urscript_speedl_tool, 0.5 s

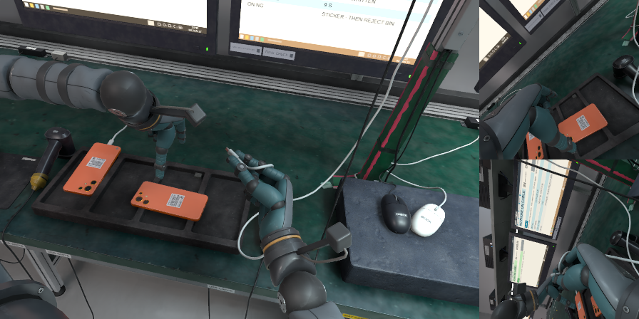R 26 359 401, -76 -35 55, 52 17 84, 0, tips 14 38 125, 18 52 126, 6 45 63, -10 43 56, -22 42 51. L -103 452 510, 1 100 -1, -24 -1 -97, 71, tips 15 12 123, 15 -104 124, 7 -43 74, -10 -40 66, -21 -39 59. Camera 1409, 5 66 75, 100 -8 0

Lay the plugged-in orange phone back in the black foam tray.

speedl(in_tool([0.000, 0.000, 0.000, 0.00, 0.00, 0.00]), a=5) # right
rq_move(255) # right
set_thumb([0.000, 0.000, 0.000]) # right
set_index([0.000, 0.000, 0.000]) # right
set_middle([0.000, 0.000, 0.000]) # right
set_ring([0.000, 0.000, 0.000]) # right
set_little([0.000, 0.000, 0.000]) # right
speedl(in_tool([-0.005, -0.002, 0.161, 0.02, -0.03, 0.00]), a=5) # left
rq_move(67) # left
set_thumb([0.000, 0.000, 0.000]) # left
set_index([0.000, 0.000, 0.000]) # left
set_middle([0.000, 0.000, 0.000]) # left
set_ring([0.000, 0.000, 0.000]) # left
set_little([0.000, 0.000, 0.000]) # left
